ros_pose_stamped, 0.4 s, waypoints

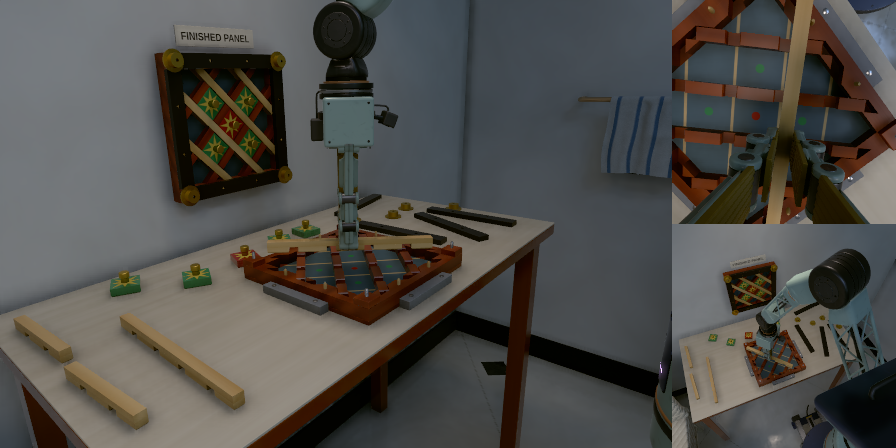R 614 258 92, 0 2 -100, -69 73 1, 15. Base. Camera 92 876 359, 64 -71 -29, -75 -66 -3
pose: {position: {x: 0.6144, y: 0.2584, z: 0.0923}, orientation: {x: -0.369, y: 0.929, z: 0.008, w: 0.004}}
gripper: {position: 0.0147}
base: {forward: 0.0000, left: 0.0000, turn_left: 0.000}

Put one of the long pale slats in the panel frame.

pose: {position: {x: 0.6134, y: 0.2444, z: 0.0684}, orientation: {x: -0.382, y: 0.924, z: 0.000, w: -0.001}}
gripper: {position: 0.0000}
